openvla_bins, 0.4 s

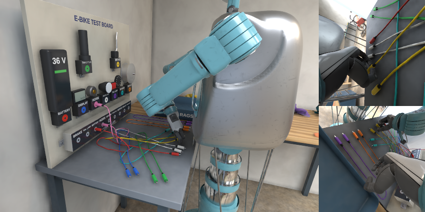R 37 -4 1142, -12 80 59, -16 57 -80, 12, tips 17 28 106, 18 66 108, 6 43 74. L 97 168 874, 29 88 37, -27 -30 92, 0, tips 17 -37 105, 19 -58 107, 7 -44 68. Base. Camera 429, 4 -95 -30

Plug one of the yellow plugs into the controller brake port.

128 128 128 128 128 128 34 128 128 128 128 128 128 128 128 128 105 95 106 130 83 115 0 127 135 132 127 123 132 128 128 125 128 128 128
